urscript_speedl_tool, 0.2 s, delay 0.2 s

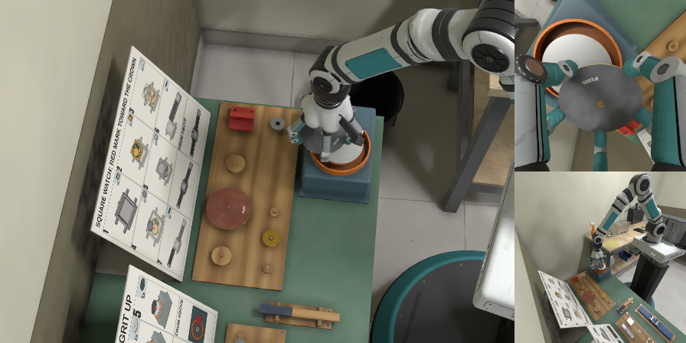R 119 1615 858, -1 100 0, -95 -1 32, 92, tips 0 -52 146, 51 -17 146, 32 44 146, -32 44 146, -52 -17 146. Base. Camera 1778, -1 90 43, 100 1 0

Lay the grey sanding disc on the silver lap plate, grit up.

speedl(in_tool([-0.014, -0.028, 0.035, -0.01, -0.02, 0.11]), a=5)
rq_move(132)
set_thumb([0.000, 0.000, 0.000])
set_index([0.000, 0.000, 0.000])
set_middle([0.000, 0.000, 0.000])
set_ring([0.000, 0.000, 0.000])
set_little([0.000, 0.000, 0.000])
set_base([0.000, 0.000, 0.00])
